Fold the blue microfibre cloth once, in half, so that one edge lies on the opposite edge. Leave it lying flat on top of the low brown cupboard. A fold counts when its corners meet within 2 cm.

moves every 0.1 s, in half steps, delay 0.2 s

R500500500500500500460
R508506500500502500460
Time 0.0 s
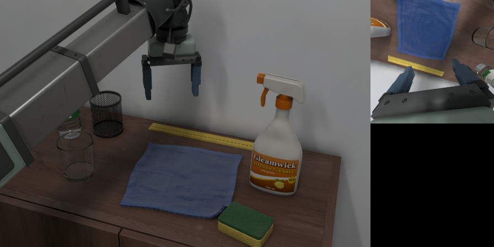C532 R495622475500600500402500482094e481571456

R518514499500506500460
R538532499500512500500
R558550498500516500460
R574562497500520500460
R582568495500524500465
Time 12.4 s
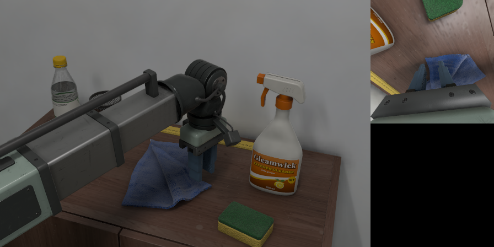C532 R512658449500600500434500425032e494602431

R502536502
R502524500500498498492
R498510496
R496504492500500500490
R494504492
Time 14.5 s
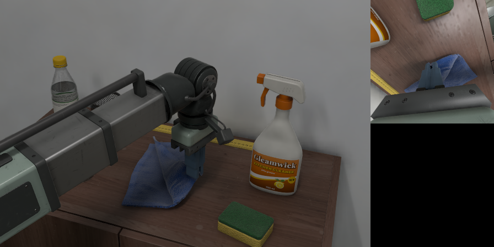C532 R507652446503600502432504427004e487598427

R474482497510534488500
R472486497510534488500
R470490495509534486500
R472494493507534484500
R472498493507534486500
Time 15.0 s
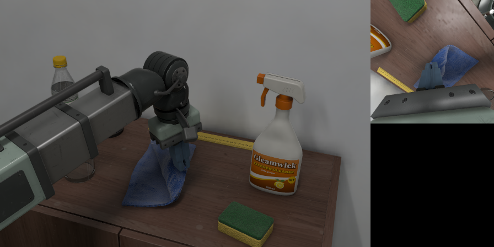C532 R498647444518598508414520454004e473595422

R472502493505534486500
R472506493505532484500
R472508493503532484500
R472510491503532486500
R472514489503534484500
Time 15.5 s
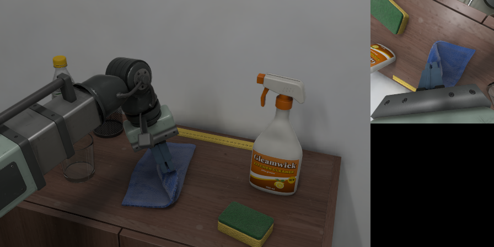C532 R492648443532594506408533479004e458597420

R470518489501534484500
R470518489501532486500
R478516491500524490500
R486512493500516492500
R494506496500508496500
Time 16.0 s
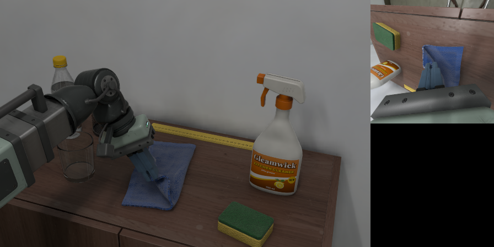C532 R484652440545589496411545505004e446604421

hold
hold
R488510498500504498500
R476520495500510496500
R468528491500512494500
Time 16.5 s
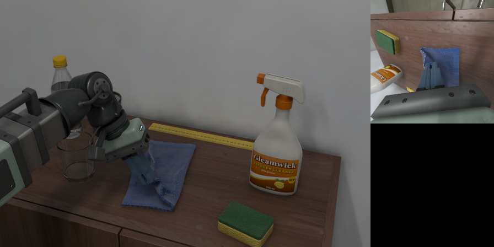C532 R482655439547588493412547510004e443605422

R466530489498512494500
R468526489
R476516491500504500520
R488506494
hold
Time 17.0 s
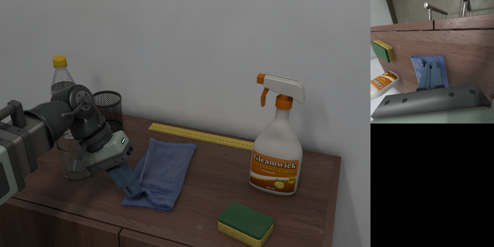C532 R475660437549587489415550515004e435611421

hold
R500500500
hold
hold
hold
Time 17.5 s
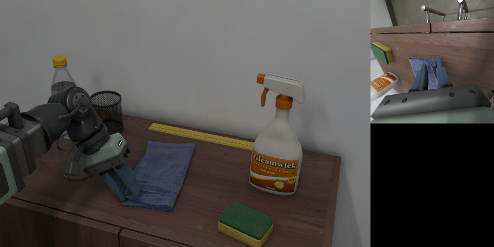C532 R474661437549587489415550516024e435612421

R498502500502500506500
R496500502503500516500
R494498502505500524500
R492498502507500530500
R490500500507500532500
R488500502507500532500
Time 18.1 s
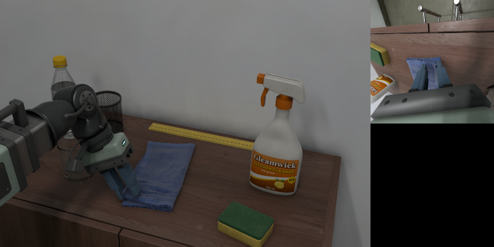C532 R473660437534594493408535517024e441608420

R482500505507500532500
R476502505507500532500
R474506505505500530500
R476508505505500524500
R484514505503500514500
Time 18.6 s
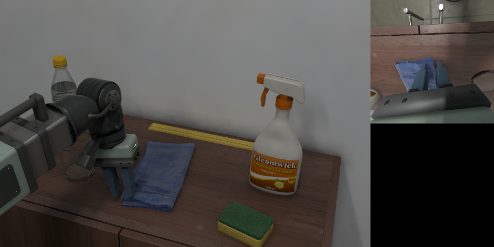C532 R469661438509600498402509518024e450606418

R490516502
R496502500
R498478500500500500540
R498452498500500500540
R496432494500500500540
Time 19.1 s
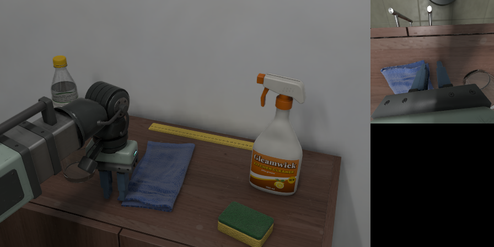C532 R465662438500600500402500519024e451606418

R489418486500500500540
R485412481500500500538
R485410477
R487420478
R489442484
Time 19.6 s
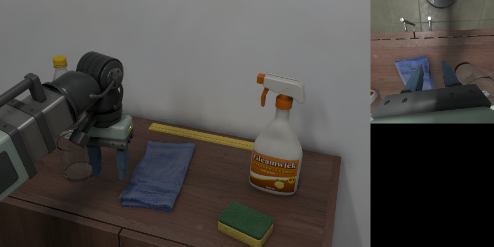C532 R463642435500600500402500519054e449588415

R492464490
R496484494
hold
R500500500
hold
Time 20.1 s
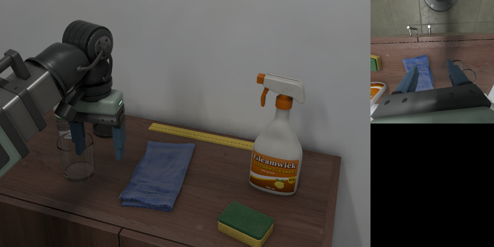C532 R461631432500600500402500519070e447581413

hold
hold
hold
hold
hold
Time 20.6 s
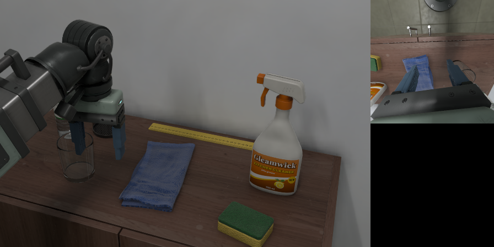C532 R461631432500600500402500519070e447581413

hold
hold
hold
hold
hold
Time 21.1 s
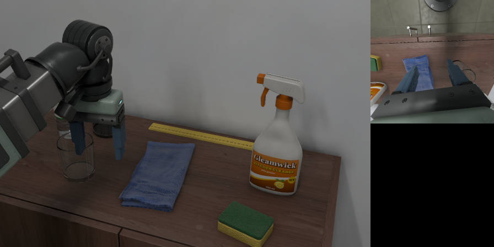C532 R461631432500600500402500519070e447581413

done
